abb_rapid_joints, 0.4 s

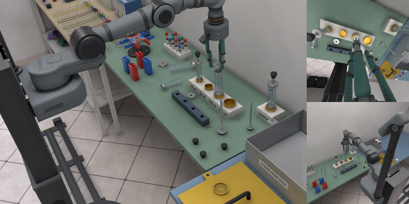R joints 11 -8 77 24 -27 92 -91, 742 -68 223, 2 0 -100, 86 -51 2, 45. Torso joints 924. Base. Camera -49 -1159 1069, 31 73 -60, 87 -47 -13
MoveAbsJ [11.5,-7.5,77.2,24.4,-27.4,92.3,-91.2], vmax, fine, tool0;
g_MoveTo 45.3;
Set_torso [924.2];
Set_base [0.0,0.0,0.0];

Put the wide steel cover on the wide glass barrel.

MoveAbsJ [11.3,-7.4,77.9,24.9,-26.9,90.9,-113.5], vmax, fine, tool0;
g_MoveTo 34.9;
Set_base [0.0,0.1,0.0];
